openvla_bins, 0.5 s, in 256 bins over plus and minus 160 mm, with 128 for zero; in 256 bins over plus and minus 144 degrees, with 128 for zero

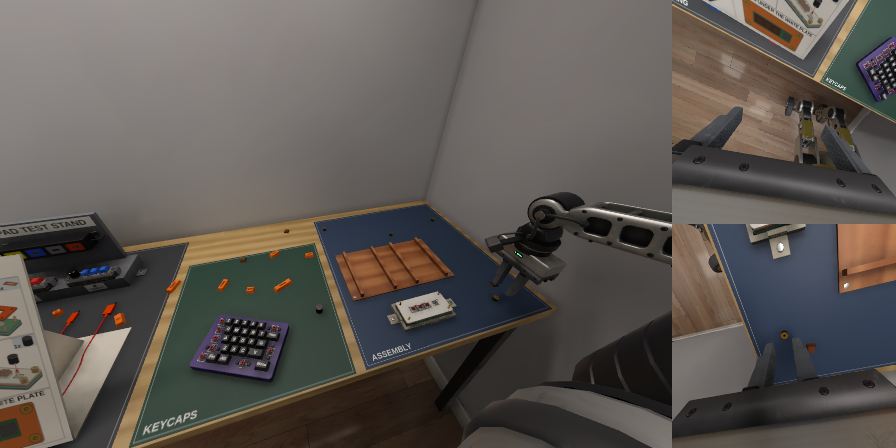R 401 145 530, 0 81 58, -28 -56 78, 24. L -398 188 119, 0 81 58, 88 -28 39, 110. Base. Head -29 36. Camera 1303, 0 -81 -58

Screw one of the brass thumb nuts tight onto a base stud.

127 151 145 128 128 128 47 128 128 128 128 128 128 255 128 128 128 128 128
